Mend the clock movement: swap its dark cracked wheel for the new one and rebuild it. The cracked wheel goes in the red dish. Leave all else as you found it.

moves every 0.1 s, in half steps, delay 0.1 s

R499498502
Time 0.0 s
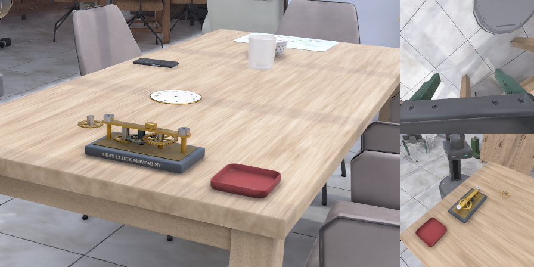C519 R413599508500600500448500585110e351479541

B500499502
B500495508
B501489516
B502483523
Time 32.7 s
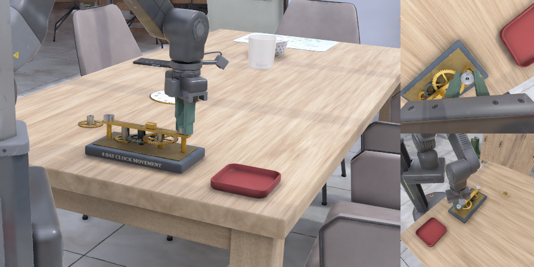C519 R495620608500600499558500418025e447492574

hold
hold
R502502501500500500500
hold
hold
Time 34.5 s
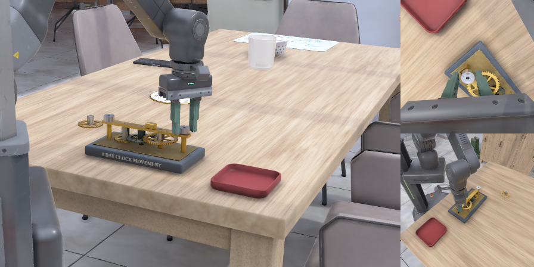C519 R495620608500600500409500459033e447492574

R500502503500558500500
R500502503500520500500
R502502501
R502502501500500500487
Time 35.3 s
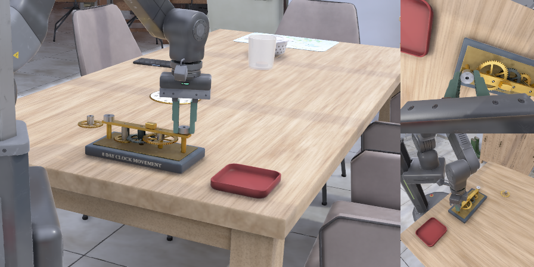C519 R495620608500600500400500502025e447491574

hold
R503502503500500500494
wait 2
R503500503500458500500
R503500503500416500500
R503500503500400500500
R503500503500398500500
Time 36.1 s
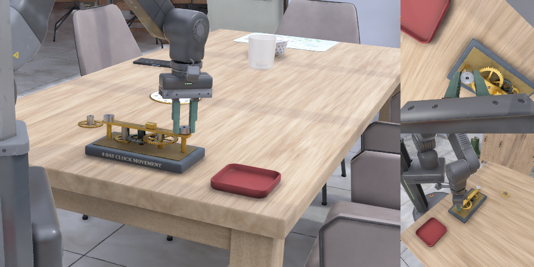C519 R495620608499600500407500464025e447492574

R503500503500398500500
R503500503500398500500
R503498503501398498500
R503498503501398498500
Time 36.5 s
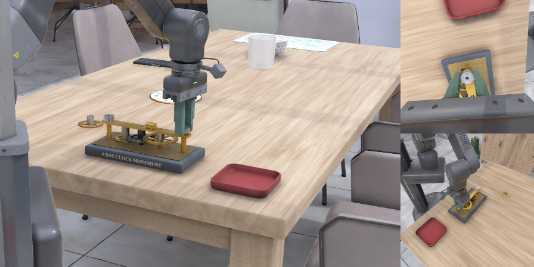C519 R495620608499600500456499410025e447492574

R505498504500400500500
R505498504500400500500
R505498504501398498500
R505498504501404498500
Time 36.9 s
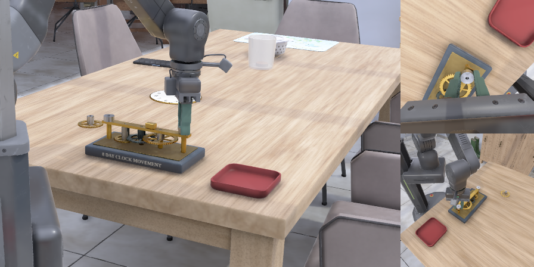C519 R495620608499600500529500404025e447491574

R502498504501440498500
hold
hold
R502502504500500500500
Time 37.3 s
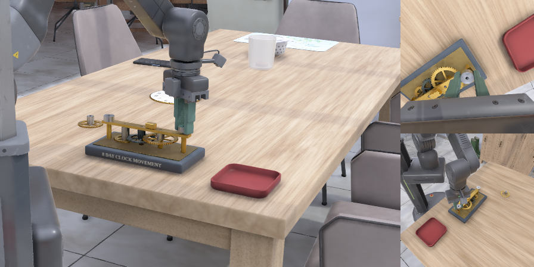C519 R495620608500600500561500421025e447491574

R503500503
R503496503
R505490504500508500500
R520480507500542500500
R539474507500578500500
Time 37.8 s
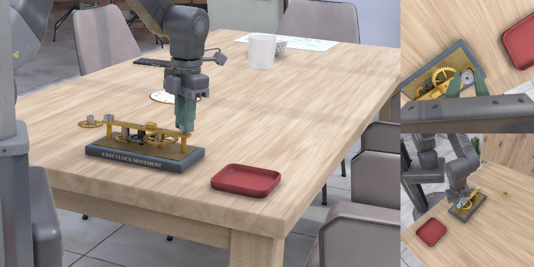C519 R496618608500600500557500418025e446491573

R553484506500600500500
R562500509500610500500
R563518510500612500500
R560530510497612500500
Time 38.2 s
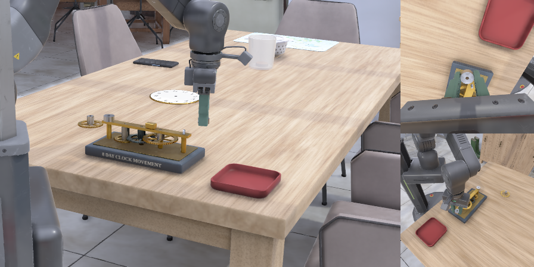C519 R508616609500600500485500401025e451493573

R552542508497614500500
R543552509500614500500
R533560508501612498500
R523564504500612500500
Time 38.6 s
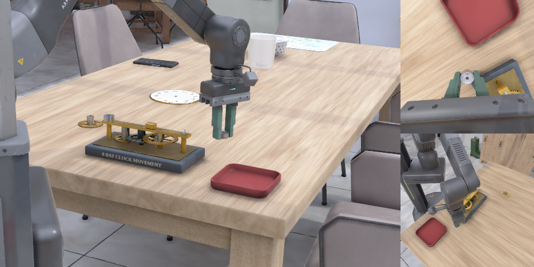C519 R518625611499600500416500446025e460501577

R513562503500606500500
R506558502498594499500
R503542503498558499500
R502526501500520500510
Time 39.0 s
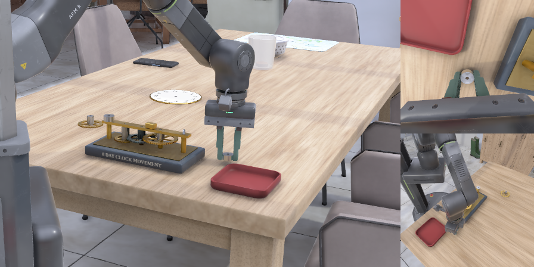C519 R521638611500600499401500516025e467510582

R502512501
R500506503500500500500
hold
hold
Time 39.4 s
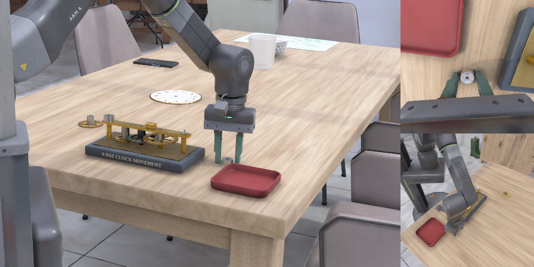C519 R521639611500600500402500520035e468512583

hold
R500492500
R499476502500506500500
R490444505500540500500
R476420509500578500500
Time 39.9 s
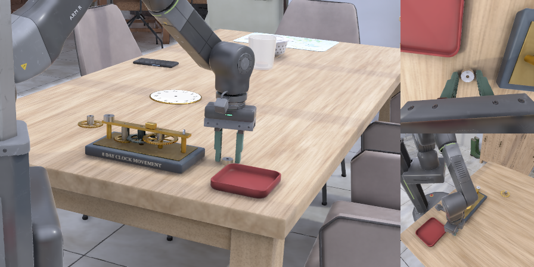C519 R521637611500600500402500522035e467510582

R455414511500598500500
R436424516499604502500
R421438521499606502500
R411452523500606500500
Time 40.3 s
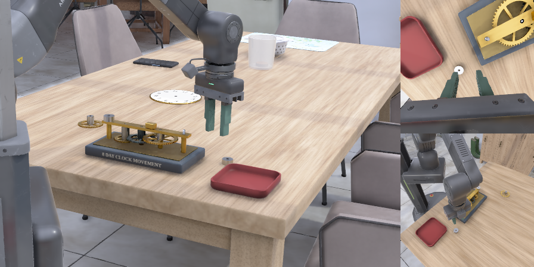C519 R512620613500600500437500577035e456498577

R404466525500606500500
R401476525502606501500
R401484525500604503500
R398490525499604502500
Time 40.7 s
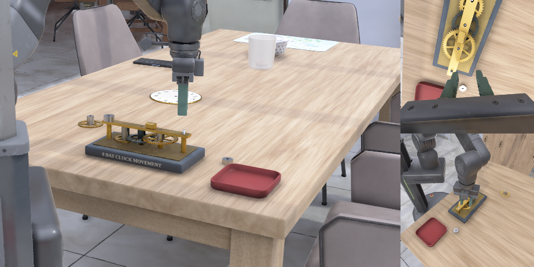C519 R491611618501600500510499599035e441489574

R398498525500606500500
R398504525500606500500
R400512526502606501500
R404518528502604501500
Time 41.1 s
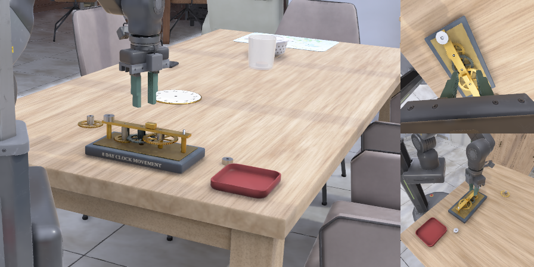C519 R469610623501600500577499563035e429485574

R423524521500588503500
R446528513499566502500
R472520507500538500500
hold
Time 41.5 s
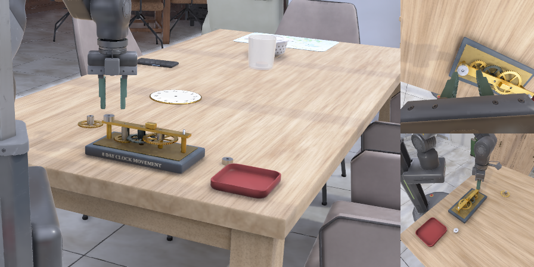C519 R452614628500600500600500504035e421485577

hold
R503502503
hold
hold
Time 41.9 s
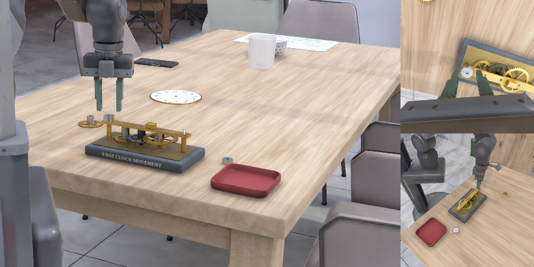C519 R451615628501600500600499498035e421485578

R500518503
R500532503
R503532503
R503522503
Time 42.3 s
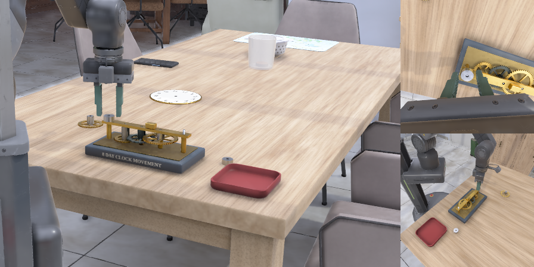C519 R450619628501600500600499498035e421487580

R502512501
hold
hold
R500502503500500500477
hold
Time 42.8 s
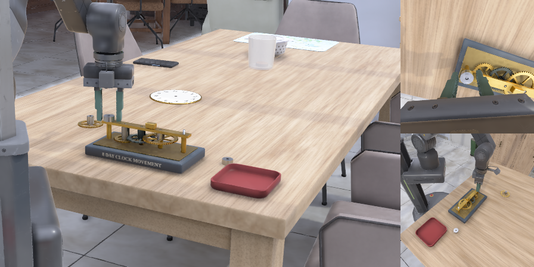C519 R451621628501600500600499498035e422488582

hold
hold
R503502503
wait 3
R503502503499454502500
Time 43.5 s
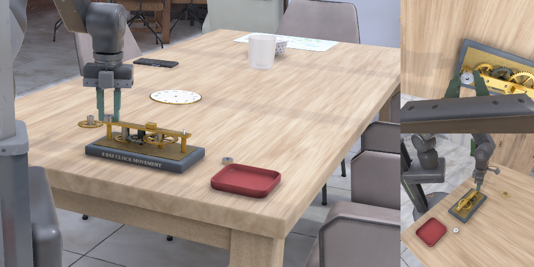C519 R450621628501600500600499498025e422488582

R503502503499408502500
R503502503500390500500
R503502503500388500500
R503502503500388500500
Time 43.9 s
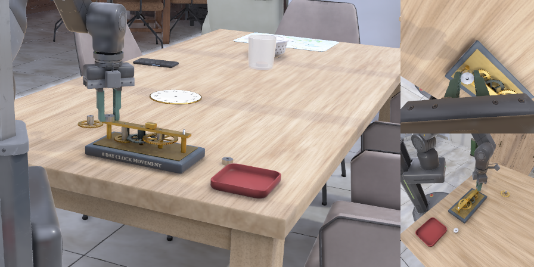C519 R450621628500600500587500549025e422488582

R503502503500388500500
R505502504500388500500
R505502504500388500500
R505502504500388500500
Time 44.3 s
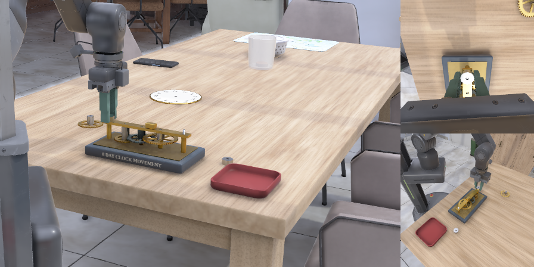C519 R450621628500600500523500597025e422488582

R505502504500386500500
R505502504500386500500
R505502504500388500500
R503502505501388498500
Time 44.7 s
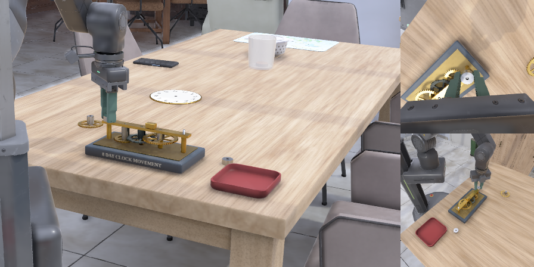C519 R450621628500600500443500582025e422488582

R503502505501388498500
R503502505500388500500
R503502505500388500500
R503502505502388501500
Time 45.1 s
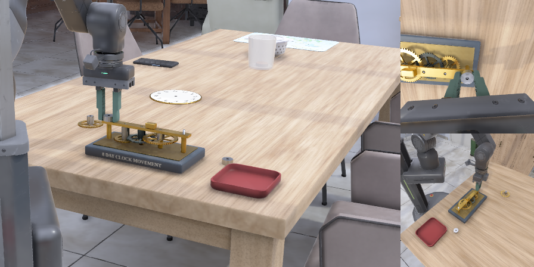C519 R450621628500600500401500514025e422488582

R503502505502386501500
R503502505500386500500
R503502505500388500500
R503502505500388500500
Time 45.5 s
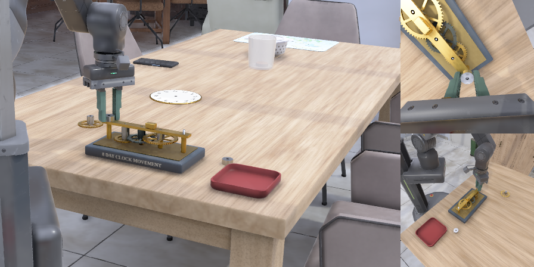C519 R451621628500600500423500436025e422488582

R502502504500388500500
R502502504500388500500
R502502504500388500500
R502502504500388500500
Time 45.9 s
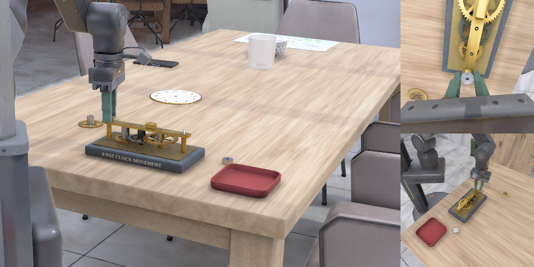C519 R451621628500600500495500400025e422488582

R502502504500388500500
R502502504500388500500
R502502504500396500510
R502502504500436500508
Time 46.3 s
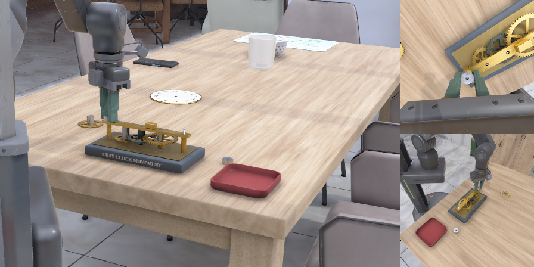C519 R451621628500600500571500429025e422488582

R503502503500476500500
hold
hold
hold
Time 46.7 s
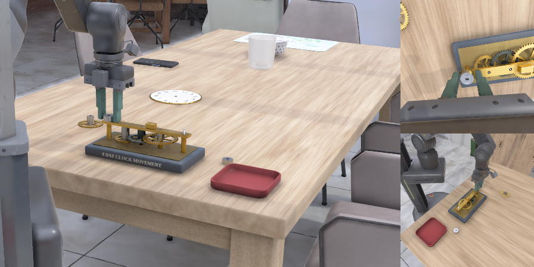C519 R451621628501600500588500453033e422488582

hold
hold
R500502503499546502500
R500502503499594502500
R500502503500610500500
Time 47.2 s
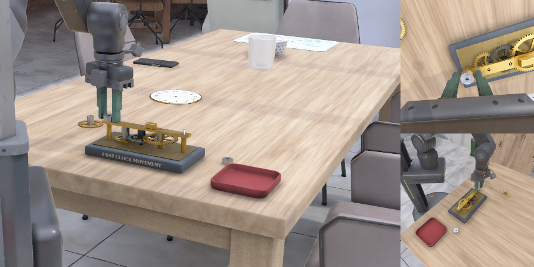C519 R451621628500600500575500434033e422488582

R502502501500610500500
R502502501500610500500
R502502501500612500500
R500502503500612500500
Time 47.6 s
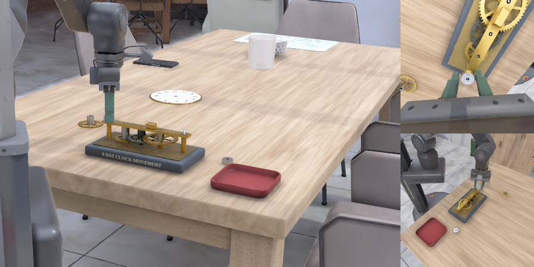C519 R451621628500600500502500400033e422488582

R500502503500610500500
R500502503499610502500
R502502501499610502500
R502502501498612499500
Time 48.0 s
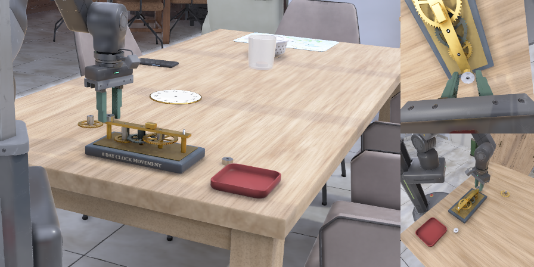C519 R451621628500600500427500431033e422488582

R502502501498612499500
R500502503500610500500
R500502503500610500500
R502502501500612500500
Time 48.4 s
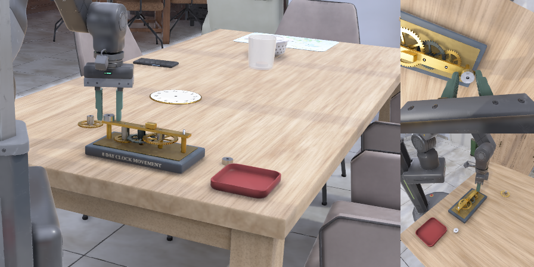C519 R451621628500600500400500507033e422488582

R502502501500612500500
R502502501500610500500
R500500503500610500500
R500500503500610500500
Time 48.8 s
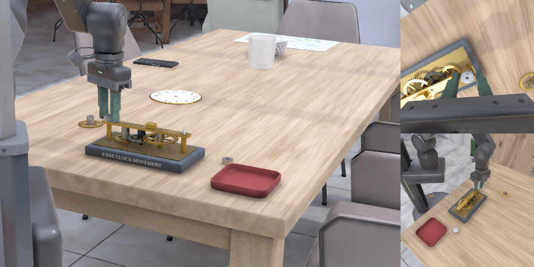C519 R451621628500600500438500578033e422488582

R502502504502610501500
R503504503502612501500
R502502501500612500500
R502502501500610500500
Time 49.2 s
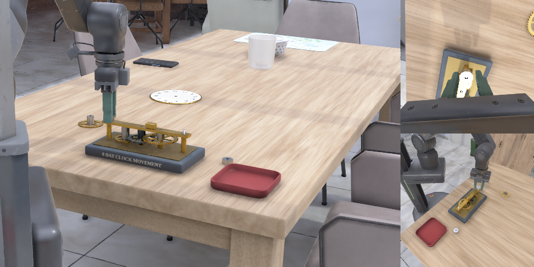C519 R451621628500600501516499599033e422488582

R500502503500610500500
R500502503499612502500
R500502503500612500500
R502502501500610500500
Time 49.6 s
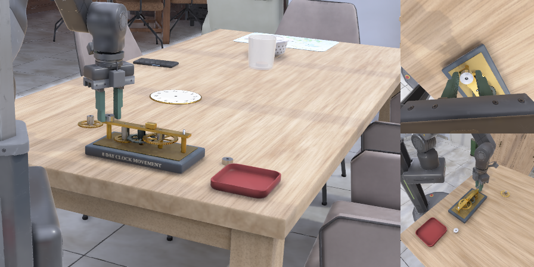C519 R451621628500600500584500554033e422488582

R502502501500602500500
R502502501500566500500
hold
hold
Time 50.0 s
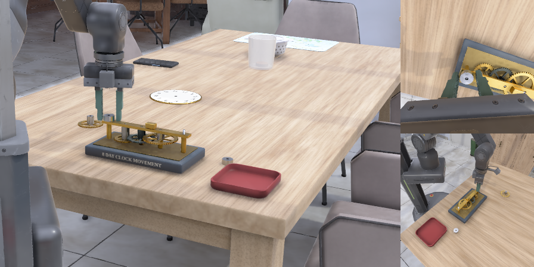C519 R451621628500600500600500498033e422488582

R502502504500500500487
hold
hold
hold
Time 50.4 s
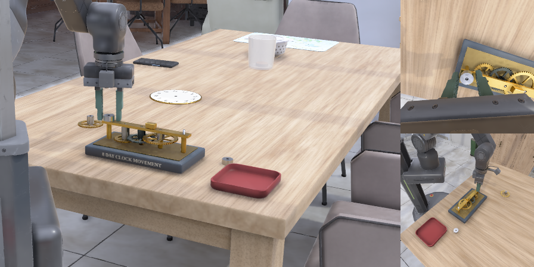C519 R451621628500600500600500497033e422488582

hold
hold
R503502503500492500500
R503500503500454500494
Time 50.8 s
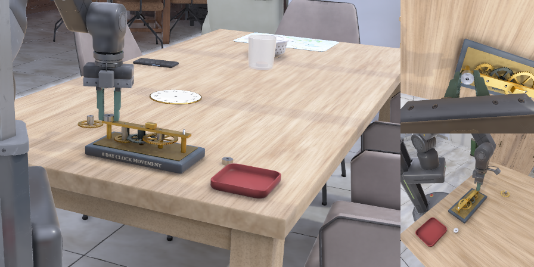C519 R450621628500600500600500498025e422488582

R503500503500412500500
R503500503500392500500
R503500503500388500500
R504500501500388500500
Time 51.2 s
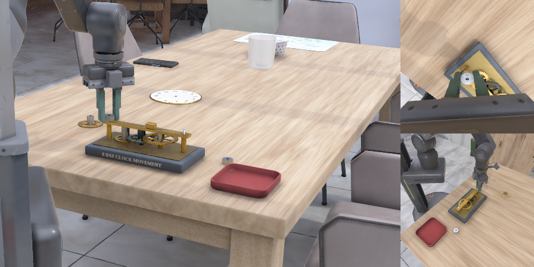C519 R450621628500600500582500557025e422488582

R504500501500388500500
R506500502500386500500
R505500504501386498500
R505500504501388498500
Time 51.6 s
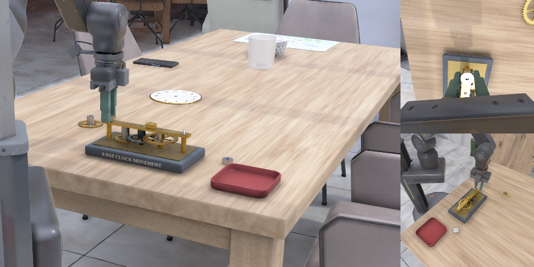C519 R450621628499600500513500599025e422488582

R505502504501388498500
R506500505501386498500
R506500505501386498500
R506500505501388498500
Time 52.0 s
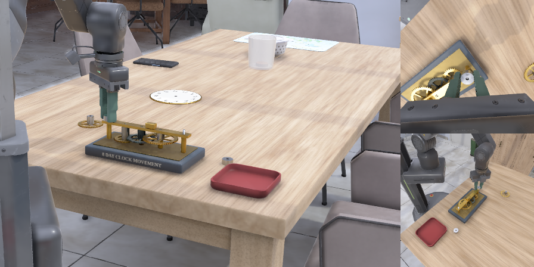C519 R450621627499600500435500576025e422488582

R505500507501388498500
R505500507501388498500
R505502507503388500500
R503500505502386501500
